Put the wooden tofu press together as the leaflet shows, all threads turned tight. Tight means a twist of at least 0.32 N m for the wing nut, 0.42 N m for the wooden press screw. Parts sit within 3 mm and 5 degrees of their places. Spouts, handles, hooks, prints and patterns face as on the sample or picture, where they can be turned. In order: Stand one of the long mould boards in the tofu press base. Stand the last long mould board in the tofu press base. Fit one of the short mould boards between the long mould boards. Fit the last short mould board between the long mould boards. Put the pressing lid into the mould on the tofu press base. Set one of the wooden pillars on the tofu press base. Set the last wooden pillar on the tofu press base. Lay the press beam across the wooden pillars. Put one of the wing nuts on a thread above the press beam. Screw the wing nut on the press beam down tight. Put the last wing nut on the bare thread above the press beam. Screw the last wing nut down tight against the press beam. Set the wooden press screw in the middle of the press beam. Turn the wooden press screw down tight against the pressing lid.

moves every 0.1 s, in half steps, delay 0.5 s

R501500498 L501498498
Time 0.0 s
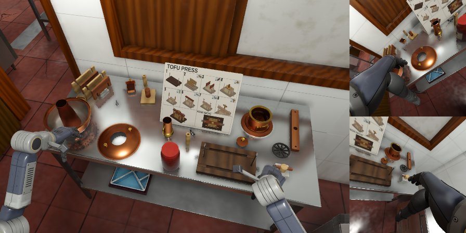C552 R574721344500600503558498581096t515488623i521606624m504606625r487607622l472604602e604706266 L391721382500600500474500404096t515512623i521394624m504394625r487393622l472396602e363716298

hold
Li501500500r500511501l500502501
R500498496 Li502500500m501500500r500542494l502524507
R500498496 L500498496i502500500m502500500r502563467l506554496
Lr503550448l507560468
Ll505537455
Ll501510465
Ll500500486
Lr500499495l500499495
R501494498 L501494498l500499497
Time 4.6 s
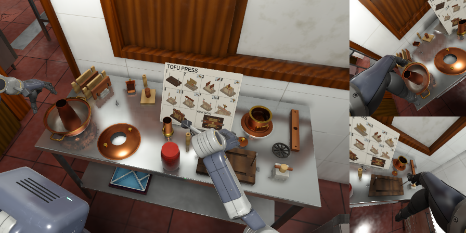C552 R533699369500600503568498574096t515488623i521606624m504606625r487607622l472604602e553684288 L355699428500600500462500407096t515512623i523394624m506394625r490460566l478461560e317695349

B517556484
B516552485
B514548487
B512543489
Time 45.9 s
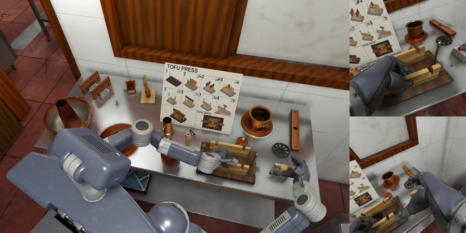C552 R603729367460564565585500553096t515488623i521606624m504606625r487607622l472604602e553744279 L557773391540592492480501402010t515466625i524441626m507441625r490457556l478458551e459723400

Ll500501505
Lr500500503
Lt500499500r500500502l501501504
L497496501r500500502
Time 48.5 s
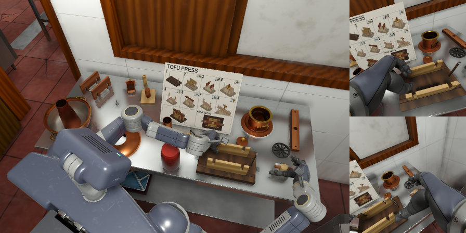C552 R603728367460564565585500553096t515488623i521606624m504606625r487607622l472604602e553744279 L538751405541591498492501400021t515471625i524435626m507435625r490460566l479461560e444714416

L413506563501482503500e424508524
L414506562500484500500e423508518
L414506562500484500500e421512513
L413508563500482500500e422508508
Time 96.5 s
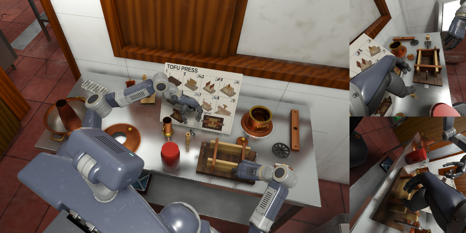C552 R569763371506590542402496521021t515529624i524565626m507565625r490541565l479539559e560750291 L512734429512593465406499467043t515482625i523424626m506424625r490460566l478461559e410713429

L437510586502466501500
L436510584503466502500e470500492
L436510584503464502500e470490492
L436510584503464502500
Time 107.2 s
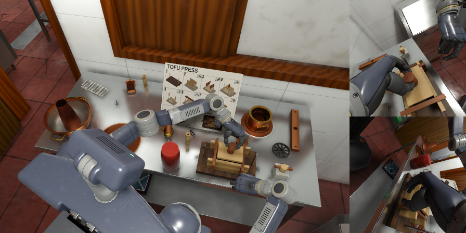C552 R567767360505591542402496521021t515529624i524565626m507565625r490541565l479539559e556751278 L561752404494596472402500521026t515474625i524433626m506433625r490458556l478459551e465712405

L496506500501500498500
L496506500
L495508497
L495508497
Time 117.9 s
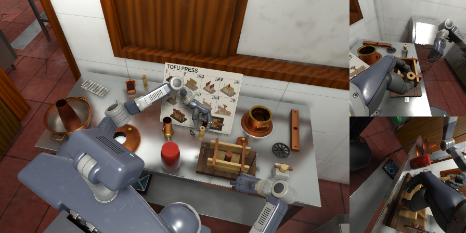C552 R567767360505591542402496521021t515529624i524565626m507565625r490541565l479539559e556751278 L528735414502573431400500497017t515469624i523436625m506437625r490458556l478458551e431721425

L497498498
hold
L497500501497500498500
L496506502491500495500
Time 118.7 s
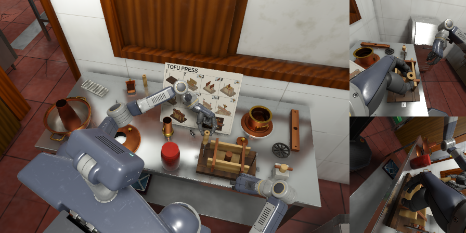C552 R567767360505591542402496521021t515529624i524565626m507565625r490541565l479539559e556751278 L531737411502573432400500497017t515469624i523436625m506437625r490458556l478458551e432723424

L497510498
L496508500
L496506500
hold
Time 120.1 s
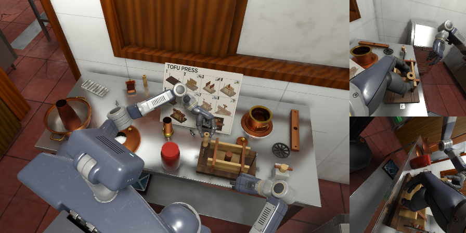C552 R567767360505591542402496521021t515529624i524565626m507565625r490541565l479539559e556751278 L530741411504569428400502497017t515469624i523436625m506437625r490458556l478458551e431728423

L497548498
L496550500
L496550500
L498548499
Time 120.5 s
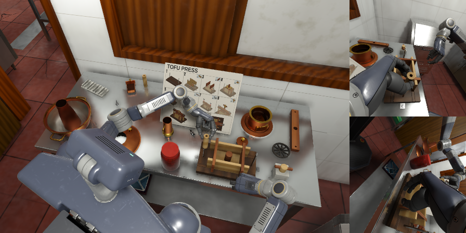C552 R567767360505591542402496521021t515529624i524565626m507565625r490541565l479539559e556751278 L531747411504568427400503496017t515469624i523436625m506437625r490458556l478458551e431732422

L498544499
L497540498
L497528498
L498518499
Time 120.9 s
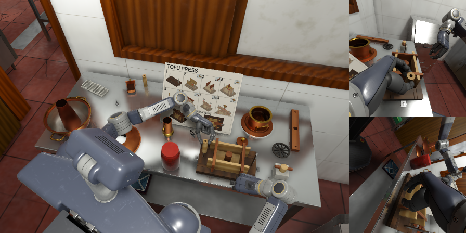C552 R567767360505591542402496521021t515529624i524565626m507565625r490541565l479539559e556751278 L530757411504568427400503497018t515470624i523437625m506437625r490457556l478458551e430735421

hold
hold
L496500500
hold
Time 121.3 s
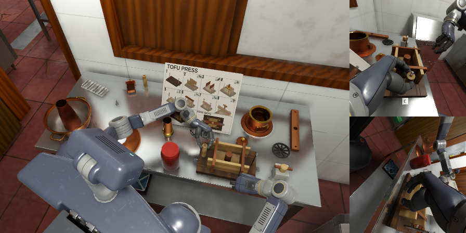C552 R567767360505591542402496521021t515529624i524565626m507565625r490541565l479539559e556751278 L530767411504568427400502497018t515470624i523437625m506437625r490457556l478458551e431740419

Lt500492498i500504499m500502499
Lt500497500i500501500m500501500
Lt500501500i500499500m500499500
Lt500502500i500498500m500498500
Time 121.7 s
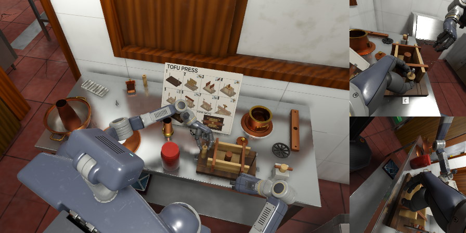C552 R567767360505591542402496521021t515529624i524565626m507565625r490541565l479539559e556751278 L531770411504568427400503497017t515469624i523436625m506437625r490457556l478458551e431741418

Lt500504500i500497500m500497500
Lt500504500i500496500m500496500
Lt500507500i500494500m500493500r500501502l500501501
Lm500494500r500502506l501502505
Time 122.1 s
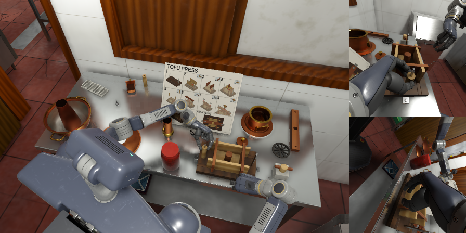C552 R567767360505591542402496521021t515529624i524565626m507565625r490541565l479539559e556751278 L531770411504569427400503496018t515470624i524436625m506437625r490457556l478458551e431741418

Lr500501504l500501504
hold
Lr500500502l500500502
hold
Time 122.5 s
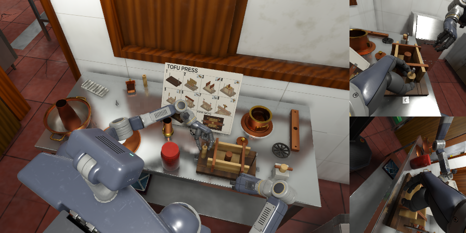C552 R567767360505591542402496521021t515529624i524565626m507565625r490541565l479539559e556751278 L530770411504569427400502497025t515473625i524432625m506434625r490457556l478458551e431741418

L497496498r500500502
L497486498r500500502l501500502
L496474500r500500502
L497468501r500500502e501482510
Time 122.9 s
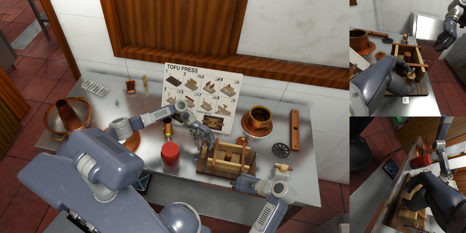C552 R567767360505591542402496521021t515529624i524565626m507565625r490541565l479539559e556751278 L531770411504569427400503496036t515479625i524428625m506428625r490459562l478460556e431741418

L498470499l500500501e501482510
L497482498r500501501l500501501
L497494498
Lr500501501
hold
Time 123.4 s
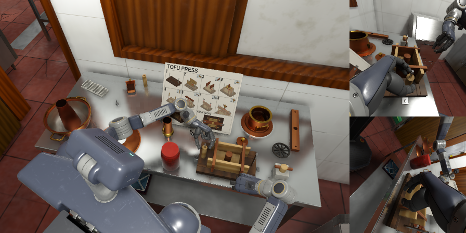C552 R567767360505591542402496521021t515529624i524565626m507565625r490541565l479539559e556751278 L530766411504569427400503496036t515479625i524428625m506428625r490459564l479460558e431740419

L497496498
L496482500
L495464502500498500500
L492440507500496500500
L485424514500492500500
L475414532500484500500e469464522
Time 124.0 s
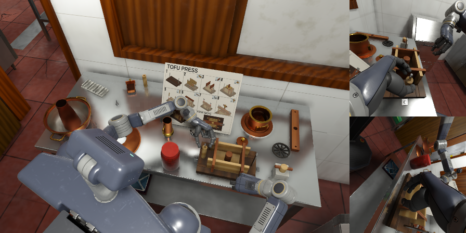C552 R567767360505591542402496521021t515529624i524565626m507565625r490541565l479539559e556751278 L531763411504569427400503496036t515479625i524428625m506428625r490460566l478461560e431738420

L464414544500478500500e457462524
L454426557500472500500e443472519
L449442565498466499500e437482515
L448458567498464499500
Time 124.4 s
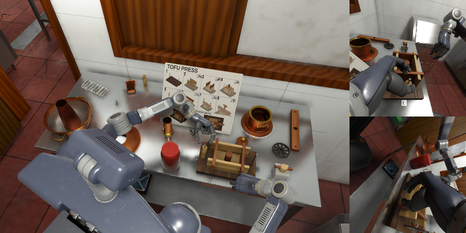C552 R567767360505591542402496521021t515529624i524565626m507565625r490541565l479539559e556751278 L530754412506569427400502494036t515479625i524428625m506428625r490460566l478461560e430735421

L448470567500464500500
L447476569500466500500
L445482568500466500500
L446488566498464499500e445496496
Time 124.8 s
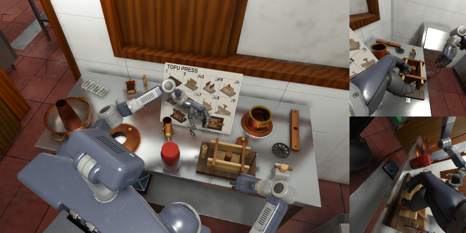C552 R567767360505591542402496521021t515529624i524565626m507565625r490541565l479539559e556751278 L522737423519569430403502476036t515479625i524428625m506428625r490460566l478461560e420728426

L446494566498464499500e446494494
L448498567499464502500e451492493
L448500567499464502500
L448500567500464500500
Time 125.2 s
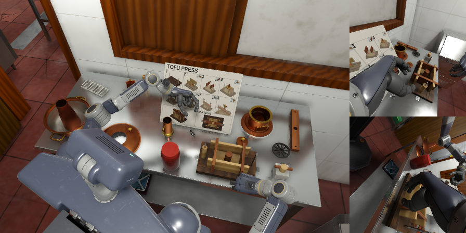C552 R567767360505591542402496521021t515529624i524565626m507565625r490541565l479539559e556751278 L512731439537568437413502451036t515479625i524428625m506428625r490460566l478461560e406727427

L449502565500464500500
L449502565500464500500e465490492
L449500565500464500500
L449498565500464500500
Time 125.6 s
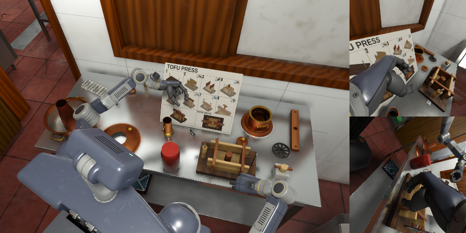C552 R567767360505591542402496521021t515529624i524565626m507565625r490541565l479539559e556751278 L501730454553568449430501429036t515479625i524428625m506428625r490460566l478461560e393726426

L451500566500464500500
L451502566500464500500
L451500566500464500500e482486495
L451500566500464500500e488478500
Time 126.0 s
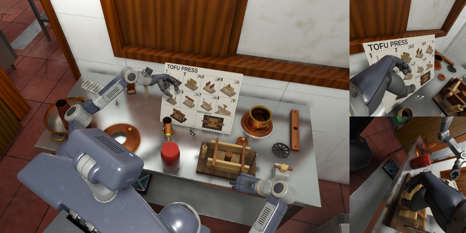C552 R567767360505591542402496521021t515529624i524565626m507565625r490541565l479539559e556751278 L489730472566568468455501411036t515479625i524428625m506428625r490460566l478461560e383725423

L452502565500464500500
L452502565500462500500
L452502565499462502500
L452504565499464502500
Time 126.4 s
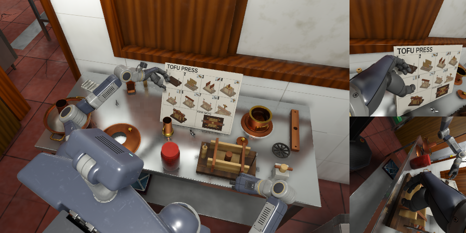C552 R567767360505591542402496521021t515529624i524565626m507565625r490541565l479539559e556751278 L479730488573567486481501402036t515479625i524428625m506428625r490460566l478461560e379723421

L454508566502464501500e513484510
L454512566502464501500e516486509
L455516564500464500500e522492510
L455524564500464500500e526498510
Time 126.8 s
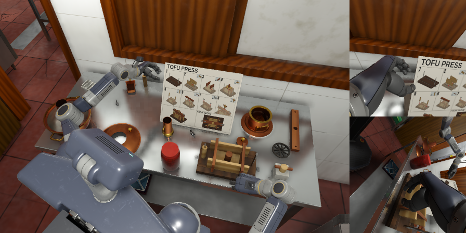C552 R567767360505591542402496521021t515529624i524565626m507565625r490541565l479539559e556751278 L470731501574568504505500400036t515479625i524428625m506428625r490460566l478461560e377721421

L455530564500464500500e533502512
L455540564500464500500e540504514
L456554560500464500500e548508516
L462570554500468500500e551518511
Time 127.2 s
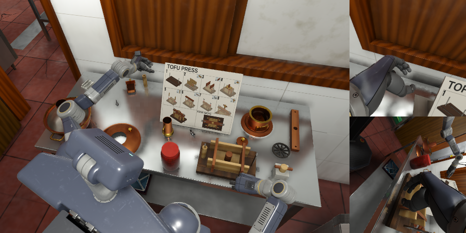C552 R567767360505591542402496521021t515529624i524565626m507565625r490541565l479539559e556751278 L459733517569568524532500405036t515479625i524428625m506428625r490460566l478461560e379718423

L470584545500474500500e555526508
L479586529500482500500e548530504
L487582515500490500500e538530501
L493564505
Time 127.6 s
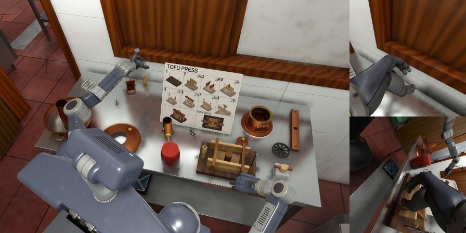C552 R567767360505591542402496521021t515529624i524565626m507565625r490541565l479539559e556751278 L448743534559568543559500419036t515479625i524428625m506428625r490460566l478461560e388718426

L496544500502498501500
L499522497
hold
hold
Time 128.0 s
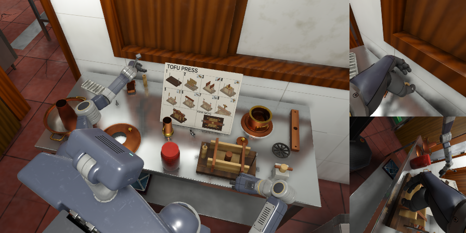C552 R567767360505591542402496521021t515529624i524565626m507565625r490541565l479539559e556751278 L443759542553568550569499428036t515479625i524428625m506428625r490460566l478461560e396723427

hold
hold
L500498496
hold
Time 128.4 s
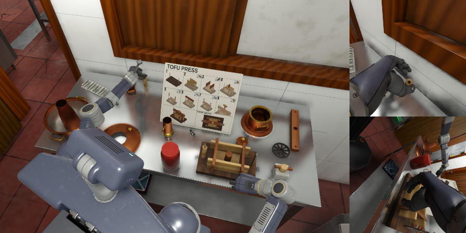C552 R567767360505591542402496521021t515529624i524565626m507565625r490541565l479539559e556752278 L442767542552568551570500429036t515479625i524428625m506428625r490460566l478461560e399727426

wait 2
L499510497
L500522496
L500528496
L499526497
L498522496
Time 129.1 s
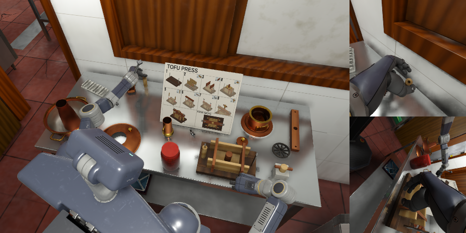C552 R567767360505591542402496521021t515529624i524565626m507565625r490541565l479539559e556752278 L443767542552568551570500429036t515479625i524428625m506428625r490460566l478461560e399727426

L498518496
L498510496
L499502497
hold
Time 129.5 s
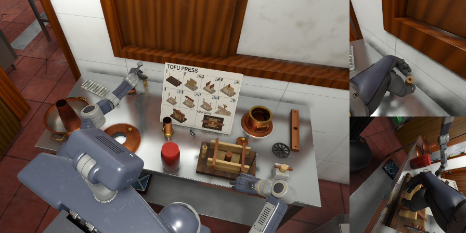C552 R567767360505591542402496521021t515529624i524565626m507565625r490541565l479539559e556752278 L443772542552568551570500429036t515479625i524428625m506428625r490460566l478461560e400729426

hold
Lt500495500i500504500m500504500
Lt500494500i500505500m500505500
Li500505500m500505500
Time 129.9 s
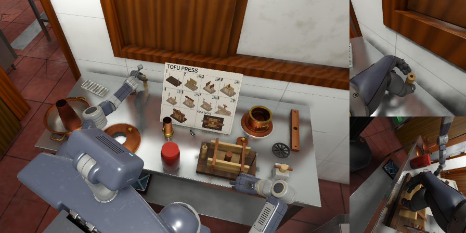C552 R567767360505591542402496521021t515529624i524565626m507565625r490541565l479539559e556752278 L443776542552568551570500429036t515479625i524428625m506428625r490460566l478461560e402730426

Lt500495500i500505500m500505500
Lt500495500i500505500m500505500
Lt500495500i500505500m500505500
Lt500500499i500501500m500505500
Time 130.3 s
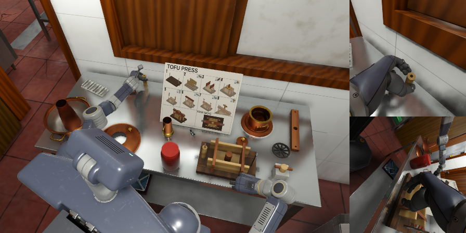C552 R567767360505591542402496521021t515529624i524565626m507565625r490541565l479539559e556752278 L443776542552568551570500429029t515475625i524431625m506431625r490460566l478461560e402730426

Lt500497499i500502499m500501499
Lt500491498i499504499m500502499r500500499l501500499
Lt501489498r500500497l501500497
Lm500503499
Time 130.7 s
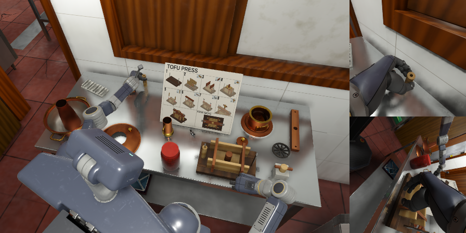C552 R567767360505591542402496521021t515529624i524565626m507565625r490541565l479539559e556752278 L443776542552568551570500429020t515471625i524435626m506436625r490460566l478461560e402730426

Li499505499r500500497l501500497
Lm500504498r500500497l501500497
Lr500500497
hold
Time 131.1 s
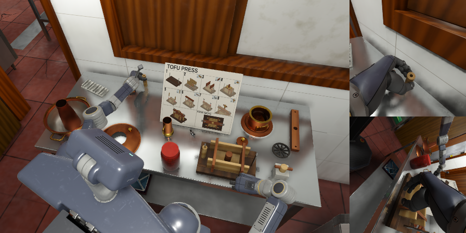C552 R567767360505591542402496521021t515529624i524565626m507565625r490541565l479539559e556752278 L443776542552568551570500429019t515470624i524436626m506437625r490460566l479461559e402730426

R497498501 L499496497t500492498i500505498r500499497l500499498
R492496509500498500500 L499488497
R485494522500494500500 L499476497
R473492540500488500500 L498462496r500499498l500499499
